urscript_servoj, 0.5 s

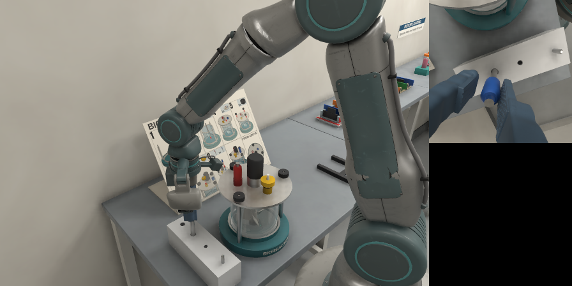R joints -21 13 124 0 43 -30, 417 148 148, 0 0 -100, -77 64 0, 31. Torso joints 149. Base. Camera -100 491 698, 67 -56 -49, -66 -75 -4
servoj([-0.3641, 0.2183, 2.1677, 0.0019, 0.7555, -0.5155])
rq_move(167)
set_torso([0.149])
set_base([0.000, 0.000, 0.0000])

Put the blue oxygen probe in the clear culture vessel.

servoj([-0.3671, 0.2146, 2.1706, -0.0095, 0.7535, -0.5041])
rq_move(255)
